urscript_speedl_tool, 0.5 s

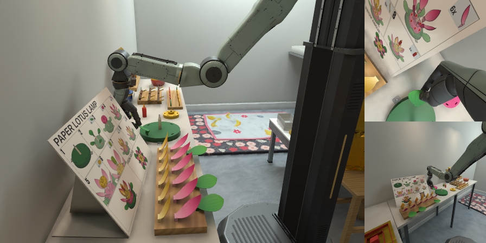R -190 431 1008, 54 79 27, -75 60 -27, 0, tips 20 46 149, 22 62 150, 8 53 80, -13 50 71. Base. Camera 517, 0 38 92, 100 0 0

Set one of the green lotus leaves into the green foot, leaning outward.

speedl(in_tool([-0.003, 0.034, 0.034, 0.00, 0.00, 0.00]), a=5)
rq_move(254)
set_thumb([0.000, 0.000, 0.000])
set_index([0.000, 0.000, 0.000])
set_middle([0.000, 0.000, 0.000])
set_ring([0.000, 0.000, 0.000])
set_base([0.000, 0.000, 0.000])
